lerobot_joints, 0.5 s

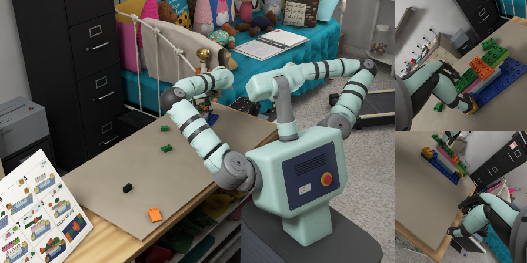R joints 153 95 -105 137 113 -74 74, 463 -180 95, 0 0 -100, 93 37 0, 50, tips 13 8 104, 20 71 106, 5 70 105. L joints 142 49 -95 100 126 -113 147, 576 65 100, 0 -3 -100, -83 -55 2, 26, tips 13 -12 91, 14 -66 91, 5 -36 59. Torso joints 85. Base. Camera -897 1015 1092, 72 -46 -53, -54 -84 -1
{"right_j1.pos": 152.7, "right_j2.pos": 94.7, "right_j3.pos": -104.7, "right_j4.pos": 136.8, "right_j5.pos": 113.5, "right_j6.pos": -73.6, "right_j7.pos": 74.2, "right_grip.pos": 62, "right_thumb_x.pos": 12.7, "right_thumb_y.pos": 8.0, "right_thumb_z.pos": 104.3, "right_index_x.pos": 19.5, "right_index_y.pos": 70.5, "right_index_z.pos": 105.5, "right_middle_x.pos": 5.2, "right_middle_y.pos": 70.3, "right_middle_z.pos": 105.1, "left_j1.pos": 142.4, "left_j2.pos": 49.0, "left_j3.pos": -95.2, "left_j4.pos": 99.6, "left_j5.pos": 125.6, "left_j6.pos": -113.1, "left_j7.pos": 147.4, "left_grip.pos": 33, "left_thumb_x.pos": 12.6, "left_thumb_y.pos": -12.0, "left_thumb_z.pos": 90.8, "left_index_x.pos": 13.5, "left_index_y.pos": -66.2, "left_index_z.pos": 91.1, "left_middle_x.pos": 5.1, "left_middle_y.pos": -35.8, "left_middle_z.pos": 58.5, "t1.pos": 85.1, "forward.pos": 0.0, "left.pos": 0.0, "turn_left.pos": 0.0}

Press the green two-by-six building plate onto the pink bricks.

{"right_j1.pos": 152.5, "right_j2.pos": 94.7, "right_j3.pos": -104.7, "right_j4.pos": 136.6, "right_j5.pos": 113.4, "right_j6.pos": -73.4, "right_j7.pos": 73.9, "right_grip.pos": 62, "right_thumb_x.pos": 12.2, "right_thumb_y.pos": 7.6, "right_thumb_z.pos": 104.1, "right_index_x.pos": 19.5, "right_index_y.pos": 70.6, "right_index_z.pos": 105.4, "right_middle_x.pos": 5.1, "right_middle_y.pos": 71.1, "right_middle_z.pos": 105.0, "left_j1.pos": 141.0, "left_j2.pos": 46.0, "left_j3.pos": -96.8, "left_j4.pos": 100.2, "left_j5.pos": 123.8, "left_j6.pos": -112.0, "left_j7.pos": 149.8, "left_grip.pos": 35, "left_thumb_x.pos": 12.4, "left_thumb_y.pos": -11.7, "left_thumb_z.pos": 90.8, "left_index_x.pos": 12.8, "left_index_y.pos": -67.2, "left_index_z.pos": 91.1, "left_middle_x.pos": 5.1, "left_middle_y.pos": -36.4, "left_middle_z.pos": 61.3, "t1.pos": 85.0, "forward.pos": 0.1, "left.pos": 0.1, "turn_left.pos": 0.0}
